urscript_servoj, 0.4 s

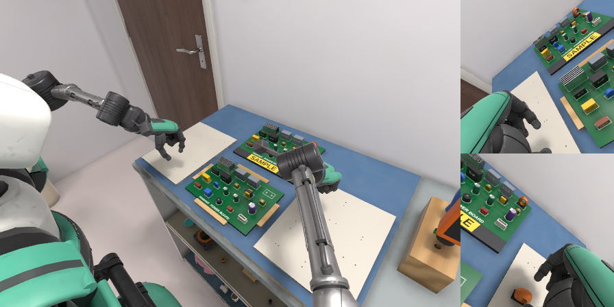R joints 102 68 -84 109 63 -66 46, 598 -275 77, 0 -1 -100, 100 0 0, 21, tips 15 22 125, 15 72 125, 7 43 74, -10 41 66, -21 39 59. L joints 119 53 -92 136 66 -86 84, 456 103 116, -1 0 -100, -100 -1 1, 17, tips 15 -25 124, 15 -70 125, 7 -43 74, -10 -40 66, -21 -39 60. Torso joints 136. Base. Camera 216 -425 551, 51 57 -64, 69 -72 -10
servoj([1.7805, 1.1820, -1.4575, 1.8976, 1.1080, -1.1533, 0.7975]) # right
rq_move(199) # right
set_thumb([0.015, 0.022, 0.125]) # right
set_index([0.015, 0.072, 0.125]) # right
set_middle([0.007, 0.043, 0.074]) # right
set_ring([-0.010, 0.041, 0.066]) # right
set_little([-0.021, 0.039, 0.059]) # right
servoj([2.0801, 0.9314, -1.6044, 2.3709, 1.1437, -1.5041, 1.4643]) # left
rq_move(210) # left
set_thumb([0.015, -0.025, 0.124]) # left
set_index([0.015, -0.070, 0.125]) # left
set_middle([0.007, -0.043, 0.074]) # left
set_ring([-0.010, -0.040, 0.066]) # left
set_little([-0.021, -0.039, 0.060]) # left
set_torso([0.136])
set_base([0.000, 0.000, 0.0000])

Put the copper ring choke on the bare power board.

servoj([1.7481, 1.1829, -1.4671, 1.8909, 1.0907, -1.1170, 0.8077]) # right
rq_move(222) # right
set_thumb([0.015, 0.028, 0.125]) # right
set_index([0.015, 0.067, 0.125]) # right
set_middle([0.007, 0.044, 0.074]) # right
set_little([-0.022, 0.039, 0.059]) # right
set_middle([0.007, -0.044, 0.074]) # left
set_little([-0.021, -0.039, 0.059]) # left
set_base([0.000, 0.000, -0.0001])
